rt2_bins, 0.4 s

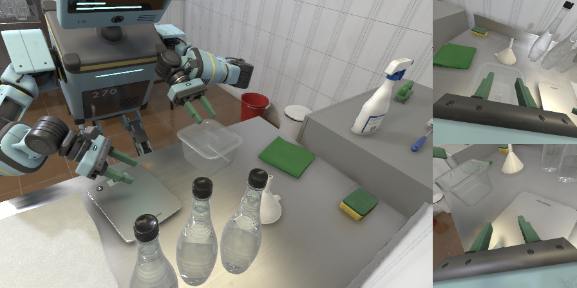R 568 -123 70, 42 72 -55, 86 -51 -2, 56. L 554 124 165, 87 14 -47, 16 -99 1, 46. Camera 1078 -260 566, -61 51 -61, 58 81 9

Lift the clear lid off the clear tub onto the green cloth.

0 141 164 125 132 125 182 95 153 135 101 132 103 126 170
